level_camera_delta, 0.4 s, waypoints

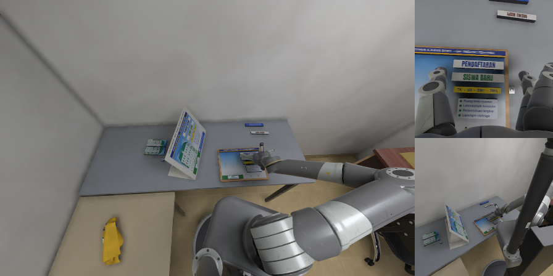R 328 916 475, -3 79 61, 100 0 5, 152, tips 0 -93 175, 30 124 158, 0 91 178, -30 124 157. Base. Camera 988, 0 83 56, 100 0 0

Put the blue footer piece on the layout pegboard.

R533491640500503500500t500501500i500502498m500500500r500500500 B500500500
